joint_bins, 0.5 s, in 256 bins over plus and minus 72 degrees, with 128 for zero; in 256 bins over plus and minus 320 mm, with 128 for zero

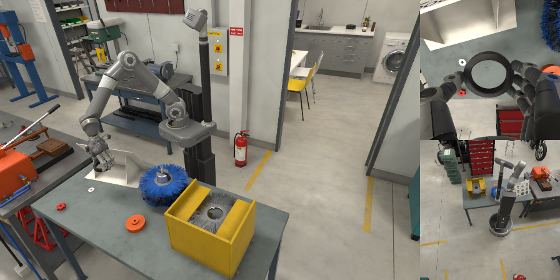R joints 42 30 30 113 -35 49 -112, 536 -153 248, 1 -1 -100, -16 99 -1, 96, tips 0 -63 176, 30 48 178, 0 57 178, -30 48 178. Torso joints 963. Base. Camera 967 1183 1192, -59 -59 -55, -68 73 -4

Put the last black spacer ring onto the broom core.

130 107 141 145 138 131 119 136 128 128 128 128 128 128 128 128 128 128 128 128 128 128 128 128
